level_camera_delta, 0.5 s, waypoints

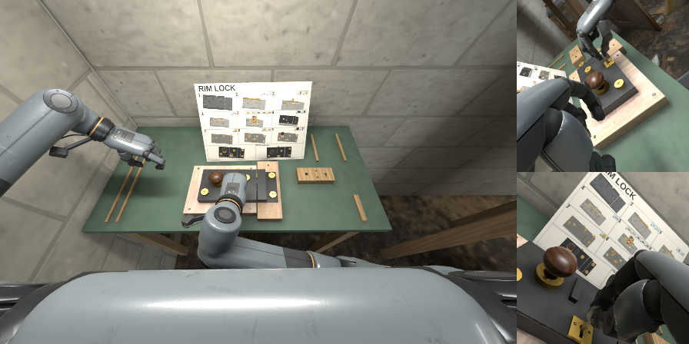R -73 498 258, 6 94 32, 8 -33 94, 0, tips 17 40 123, 24 53 125, 6 54 124, -13 42 57. L -337 444 312, -1 100 0, -100 -1 0, 27, tips 17 -16 108, 27 -76 109, 6 -43 75, -13 -40 66. Base. Camera 1454, 0 84 55, 100 0 0

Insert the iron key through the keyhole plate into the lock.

R500501500500499500518t500489500i501512500m500510500r500499505 L500500500500500500499t500500500i500500500m500500500r500500500 B500500499
